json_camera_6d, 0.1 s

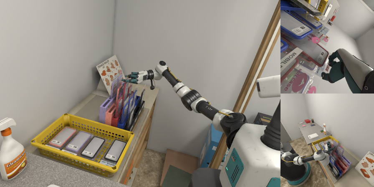R -91 -99 1212, -98 -12 12, -17 44 -88, 40, tips 14 21 124, 21 42 63, 4 109 126, -10 38 59, -21 38 54. Base. Camera 1650, 13 -88 -45
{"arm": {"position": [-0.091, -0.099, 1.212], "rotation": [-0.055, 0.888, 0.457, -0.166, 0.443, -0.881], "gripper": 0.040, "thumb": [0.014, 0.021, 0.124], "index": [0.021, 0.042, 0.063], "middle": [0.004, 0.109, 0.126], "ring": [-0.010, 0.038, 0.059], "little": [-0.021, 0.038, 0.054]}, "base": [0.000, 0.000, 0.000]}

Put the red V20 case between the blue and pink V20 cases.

{"arm": {"position": [-0.093, -0.100, 1.215], "rotation": [-0.058, 0.890, 0.452, -0.165, 0.438, -0.884], "gripper": 0.025, "thumb": [0.014, 0.029, 0.123], "index": [0.021, 0.042, 0.064], "middle": [0.004, 0.100, 0.127], "ring": [-0.010, 0.038, 0.059], "little": [-0.021, 0.037, 0.054]}, "base": [0.000, 0.000, 0.000]}
